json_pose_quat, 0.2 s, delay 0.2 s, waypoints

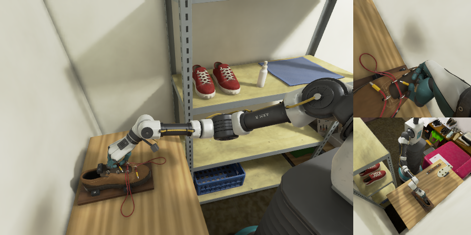R 595 -516 111, 36 -14 -92, 89 36 29, 3, tips 17 34 106, 18 61 108, 7 43 74, -10 40 66, -22 39 59. Base. Camera 501 34 734, -26 -74 -62, -93 37 -6
{"arm": {"position": [0.595, -0.516, 0.111], "rotation": [0.190, 0.562, 0.803, 0.046], "gripper": 0.003, "thumb": [0.017, 0.034, 0.106], "index": [0.018, 0.061, 0.108], "middle": [0.007, 0.043, 0.074], "ring": [-0.010, 0.040, 0.066], "little": [-0.022, 0.039, 0.059]}, "base": [0.000, 0.000, 0.000]}

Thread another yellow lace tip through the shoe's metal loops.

{"arm": {"position": [0.596, -0.517, 0.098], "rotation": [0.206, 0.487, 0.848, 0.023], "index": [0.018, 0.060, 0.108], "middle": [0.006, 0.043, 0.074], "ring": [-0.010, 0.040, 0.065], "little": [-0.021, 0.039, 0.059]}}
